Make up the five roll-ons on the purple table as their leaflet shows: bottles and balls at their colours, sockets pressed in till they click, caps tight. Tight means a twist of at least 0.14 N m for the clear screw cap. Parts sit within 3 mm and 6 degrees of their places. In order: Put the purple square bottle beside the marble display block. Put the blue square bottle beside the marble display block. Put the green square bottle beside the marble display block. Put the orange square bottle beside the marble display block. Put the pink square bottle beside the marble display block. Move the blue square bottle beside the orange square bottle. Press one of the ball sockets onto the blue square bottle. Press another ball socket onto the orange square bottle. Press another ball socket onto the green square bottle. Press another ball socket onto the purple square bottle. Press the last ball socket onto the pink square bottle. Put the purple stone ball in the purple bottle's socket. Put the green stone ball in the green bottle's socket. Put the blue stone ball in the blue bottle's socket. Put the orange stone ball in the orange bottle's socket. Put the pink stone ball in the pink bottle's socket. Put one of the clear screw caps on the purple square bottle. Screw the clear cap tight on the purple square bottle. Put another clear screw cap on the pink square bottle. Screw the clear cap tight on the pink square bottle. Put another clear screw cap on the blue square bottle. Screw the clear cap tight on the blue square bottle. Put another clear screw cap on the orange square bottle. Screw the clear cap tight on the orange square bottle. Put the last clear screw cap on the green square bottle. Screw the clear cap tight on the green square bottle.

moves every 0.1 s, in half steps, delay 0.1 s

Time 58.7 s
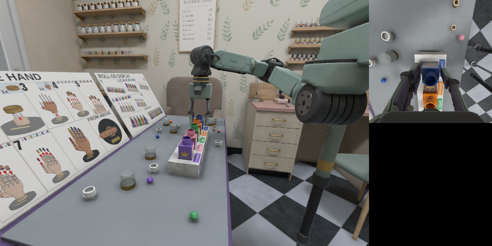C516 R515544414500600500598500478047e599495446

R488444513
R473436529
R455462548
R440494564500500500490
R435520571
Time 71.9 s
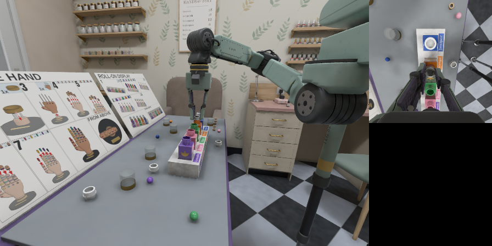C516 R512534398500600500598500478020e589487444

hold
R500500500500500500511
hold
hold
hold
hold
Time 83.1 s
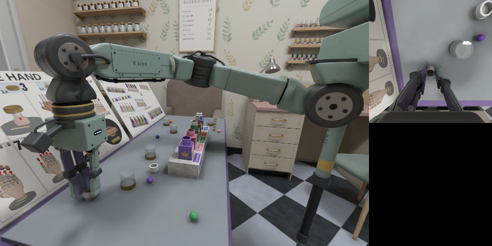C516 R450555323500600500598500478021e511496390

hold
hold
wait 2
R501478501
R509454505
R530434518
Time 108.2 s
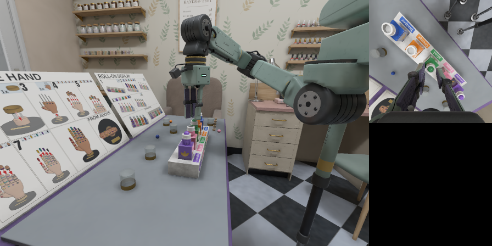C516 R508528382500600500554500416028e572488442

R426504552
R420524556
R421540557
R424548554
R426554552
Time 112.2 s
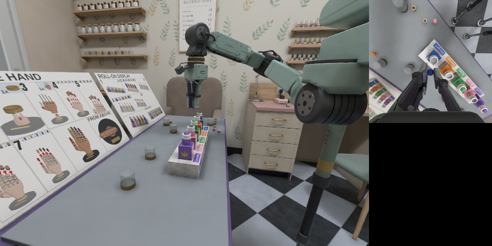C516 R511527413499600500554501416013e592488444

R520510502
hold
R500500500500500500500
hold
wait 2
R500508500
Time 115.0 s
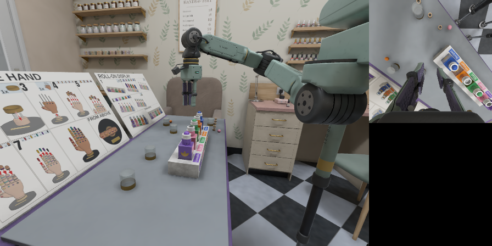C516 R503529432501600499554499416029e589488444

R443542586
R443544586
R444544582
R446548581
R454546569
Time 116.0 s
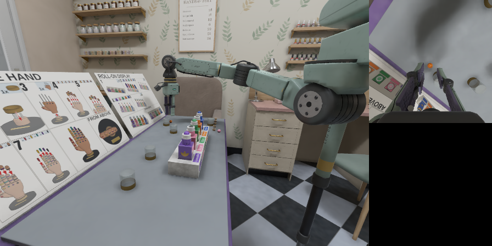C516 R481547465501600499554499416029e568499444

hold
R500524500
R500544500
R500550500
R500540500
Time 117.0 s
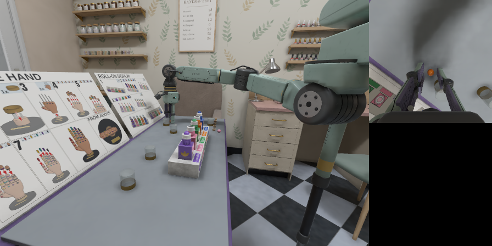C516 R481557465500600500554500416029e569504445

hold
hold
hold
hold
hold
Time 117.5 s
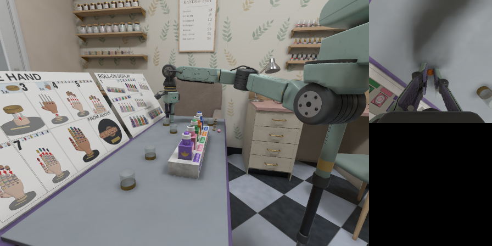C516 R481557465500600500554500416013e569503445

hold
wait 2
R500480497
R503458494
R509436479
R519426460
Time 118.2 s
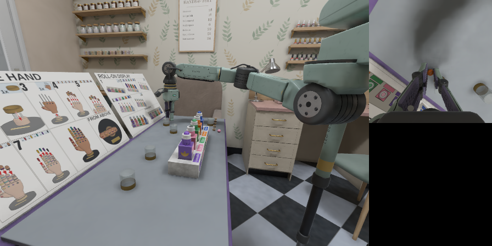C516 R481553464500600500554500416013e569501444

R528430441
R535442428
R539452418
R540462414
R541468413
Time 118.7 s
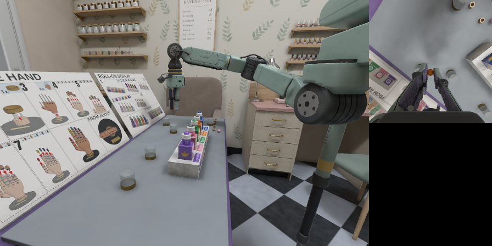C516 R489535447500600501554501416013e578491444

R541472413
R543476408
R541482407
R544486407
R543488408
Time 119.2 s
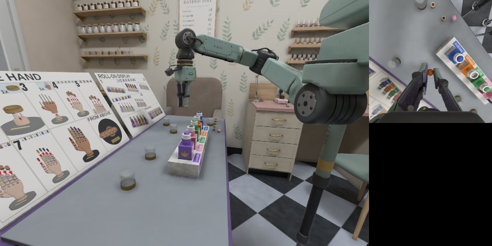C516 R501528423500600501554501416013e587485443

R543490408
R539496415
R528508438
R515516464
R505512486
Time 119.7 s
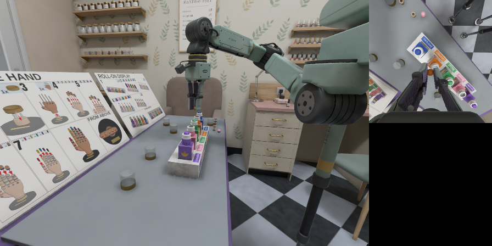C516 R511527400500600501554501416013e590481442

hold
hold
R500500500
R500502500
R500508500
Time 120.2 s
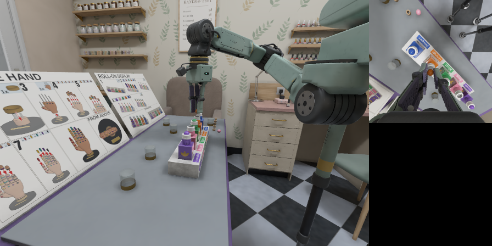C516 R512528398500600500554500416013e590481442

R500514500
R499516499
R499514499
hold
hold
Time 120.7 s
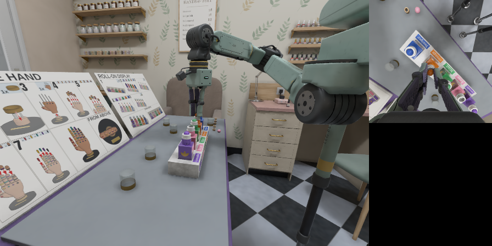C516 R512532398500600500554500416013e589483442

hold
hold
R500500500500500500511
hold
hold
hold
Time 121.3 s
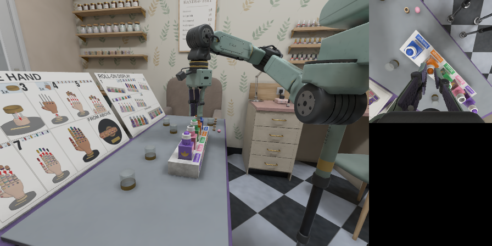C516 R512532398500600500554500416020e589483442

R501498501500500500505
R501482501
R504466504500508500500
R519464521500536500500
R536474540500566500500e555492497
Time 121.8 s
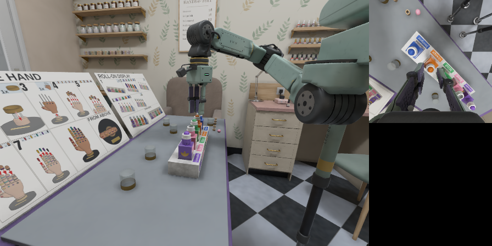C516 R512528399500600500552500415029e590481442

R548492551500584500500e571510504
R551512557500592500500e579502495
R553526558500596500500e583498488
R554534557500596500500e575520494
R551542554500592500500e571524492
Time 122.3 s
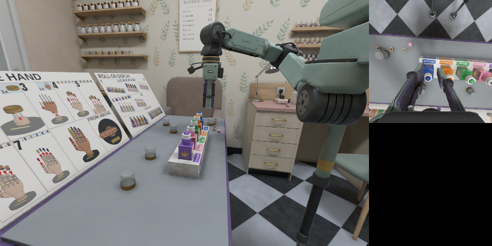C516 R525528412500600500476500403029e610480440

R550548555500590497500
R548554551500584497500
R542560546500576500500
R526552528501548501500
R512536514503522500500
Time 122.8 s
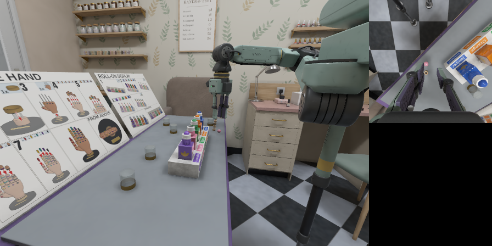C516 R538542426500600499412500452029e628484436

R504520504501508499500
hold
R500500500500500500500
hold
R500502500
R499522499
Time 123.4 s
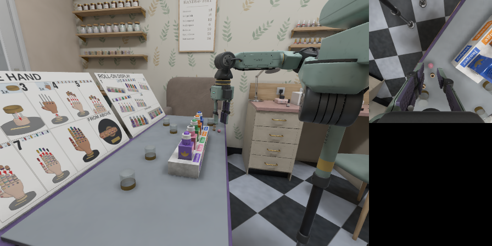C516 R540547428500600500408500462029e630484435

R497542500
R499544501
R500538500
R501522499
R500508500
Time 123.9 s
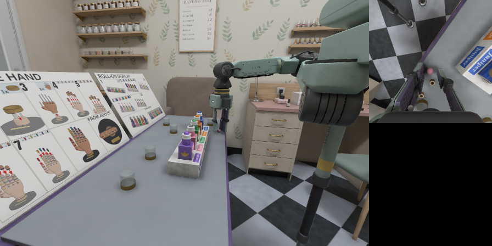C516 R540557428500600500408500461029e629488437

hold
R500500500500500500470
hold
hold
hold
hold
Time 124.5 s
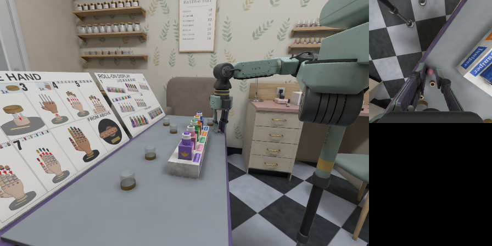C516 R540557428500600500408500461018e629488437

hold
hold
hold
hold
hold
R500478500
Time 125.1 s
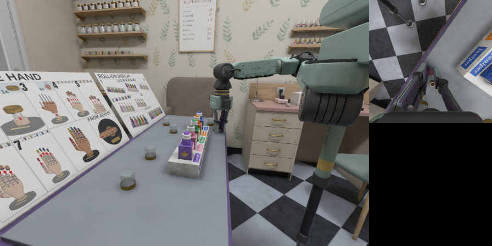C516 R540557428500600500408500461013e629488437

R498456496
R488436481e489494503
R479422464e472500512
R470426447e458480510
R461434433e444466507
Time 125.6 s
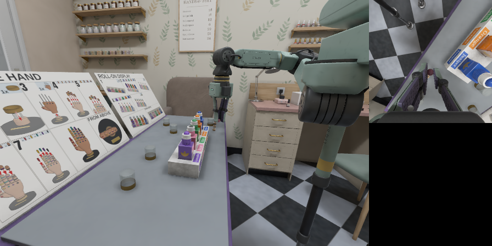C516 R536541423500600500408500462013e627486437

R457444423e427484516
R454452418e421482514
R452460416e411486512
R452464416e405492510
R449472414e397498507
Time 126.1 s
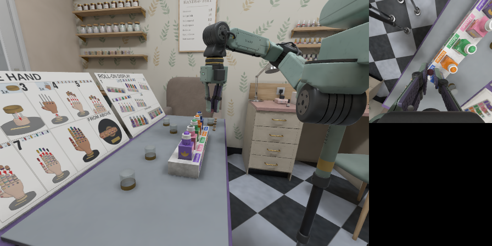C516 R524528401501600501408501461013e607480440

R449476411e394494499
R451482409e398484486
R451488412e395498483
R451500412e396500479
R455514422e409506477
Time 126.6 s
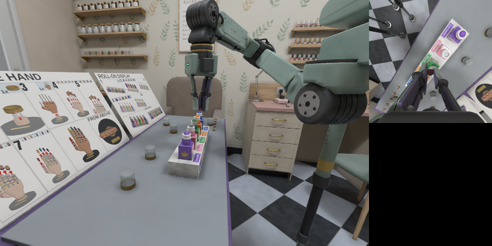C516 R510522377501600500408501461013e577477438

R470526447e430528489
R487534476e463534501
R496524493
hold
hold
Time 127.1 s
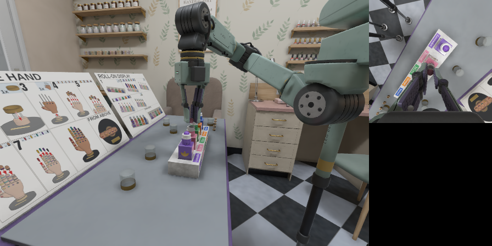C516 R505528367500600500408500462013e561482436

hold
hold
hold
R500500503
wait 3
R500508500
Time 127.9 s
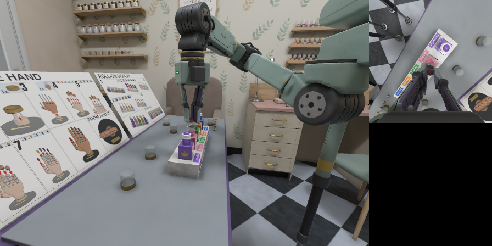C516 R505528367500600500408500461013e562482436

R500516500
R500516500
R500512500
R500508500
hold
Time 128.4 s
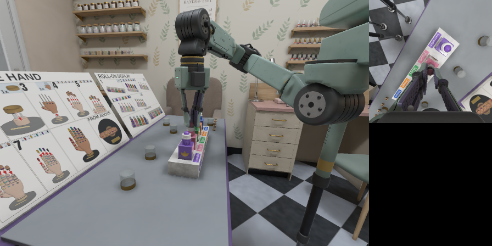C516 R505532367500600500408500461013e561483436

hold
hold
R500500500500500500511
hold
hold
hold
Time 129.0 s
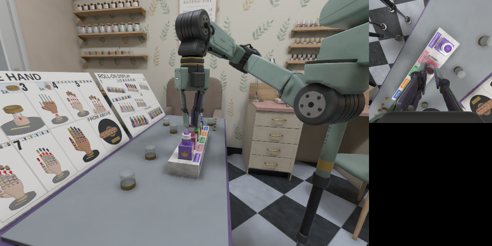C516 R505532367500600500408500461021e561483436

hold
hold
R499488499500498500523
R497468500500492500500
R487464499500468500500
R470476499500428500500
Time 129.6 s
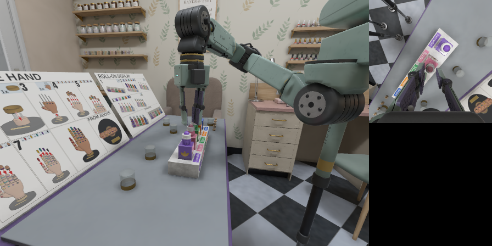C516 R504527367500600500410500456032e560482435

R459494500500402500500
R455506498500392500500e460524490
R456512500500394500500e473506488
R456514500501392501500e473508488
R456520500499394501500e474512489
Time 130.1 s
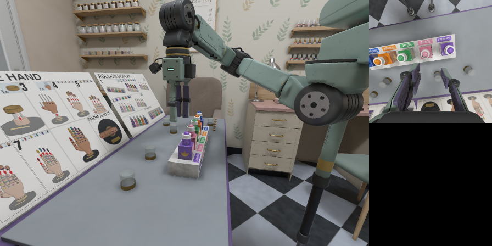C516 R493527367501600500482500402047e550488432

R456524500499390501500e476510488
R456526500500394503500e474520489
R456530500500392503500e476514488
R456536500500392500500e477516489
R458542501500394500500e476518488
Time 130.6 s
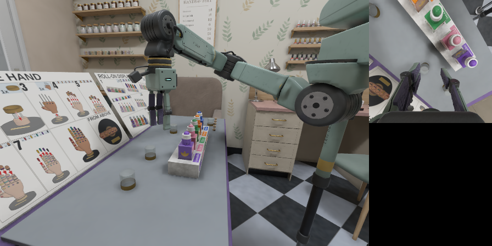C516 R482534367500600500568500426047e544491430

R465548500499412501500e481514491
R476548499500442503500e493512499
R489534500500470503500e494516500
R497516500501488501500
R500502500
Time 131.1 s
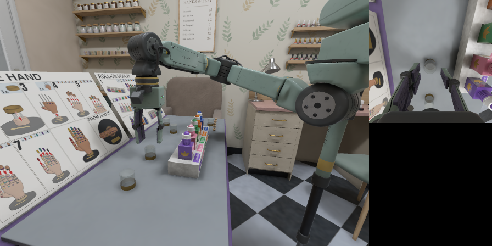C516 R474545367500600500599500486047e539496428

R500498500500500500500
hold
hold
R500518500
R500536500
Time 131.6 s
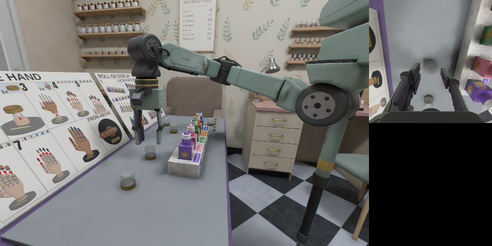C516 R474545367500600500599500487047e539496428

R500542500
R500534500
R501518499
hold
hold
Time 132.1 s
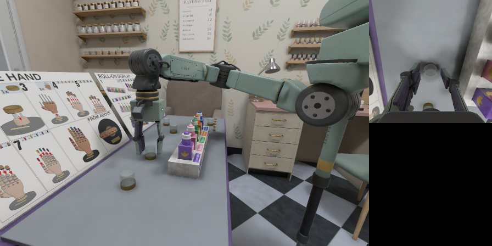C516 R474554367500600500599500487047e539500429

R499500501500500500460
R499500501500500500460
R500500500500500500460
R501500499500500500460
R500500500500500500465
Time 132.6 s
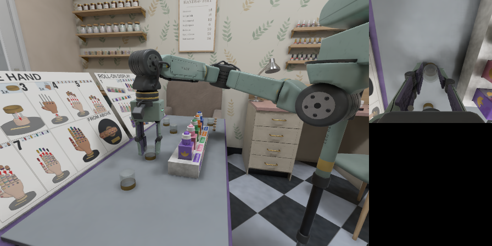C516 R474554367500600500599500487032e539500429

hold
hold
hold
R501478499500496500500
R506454497500488500500
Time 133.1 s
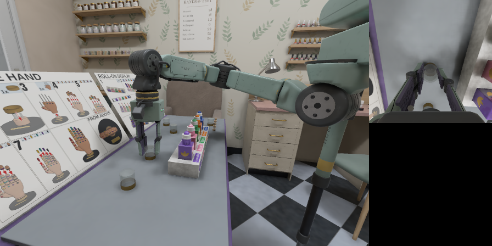C516 R474553367500600500599500487031e539500429

R518434490500456500500
R531424482500422500500
R538430481500404500500e511462497
R540440478501398499500e511464497
R540448478501398499500e506478497
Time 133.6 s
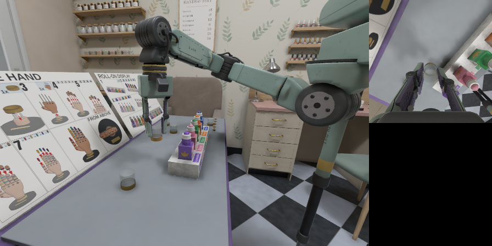C516 R481535363499600500588501548031e541493428

R539452476499396499500e510470495
R540456478499396499500
R540462478501398499500e501488496
R540466478501394499500e501486496
R540472478500398500500e498494496
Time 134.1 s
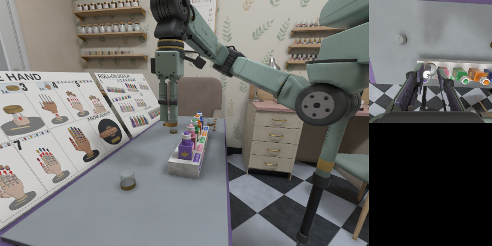C516 R492523357499600500508500600031e543487427

R540482478499396499500e501496499
R536496479501406499500e494506497
R525514485501434499500e489520500
R513528493500466500500e490528505
R506522497499486499500e496518504
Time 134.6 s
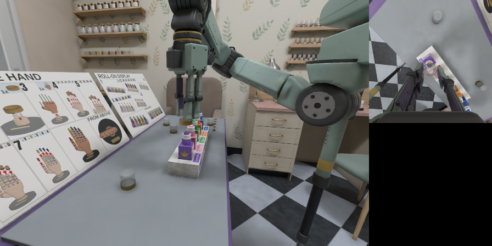C516 R501522352500600500435499576031e542488427

R501508499
hold
hold
R500516500
R500530500
R500532500
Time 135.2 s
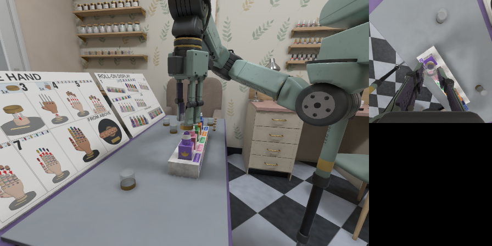C516 R501525351500600500432500573031e541491428

R500526500
R500522500
R500520500500506500500
R500512500500544500500
R500504500500584500500
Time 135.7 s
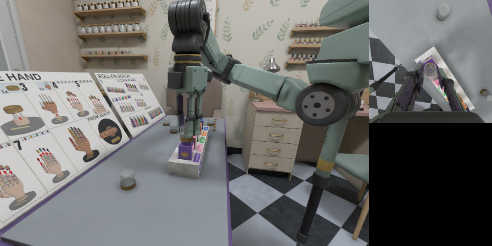C516 R501532351500600500437500578031e542493429

R500504503500602500500e525452499
R500504503500608500500
R500504500500608500500
R500504500500606500500e511478497
R500504500500606500500e506494503
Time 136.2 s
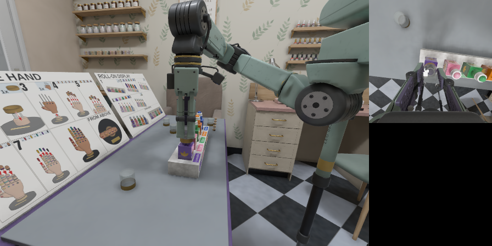C516 R501533351500600500518500598031e547483428

R501504501500606500500e501502501
R500504500500606500500e500504503
R500504500500606500500e501500501
R500504500500608500500e497506503
R500504500500604500500e504496501
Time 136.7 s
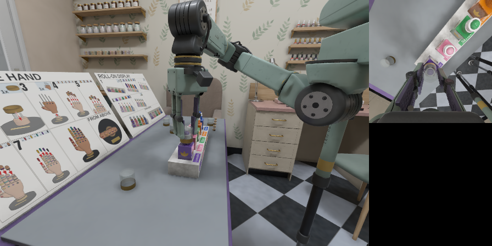C516 R501533351500600500593500537031e548482428

R500504500500604500500e503496500
R500504500500606500500e501500501
R500504500500608500500e499504501
R500504500500606500500e499506501
R500504500500604500500e500500500
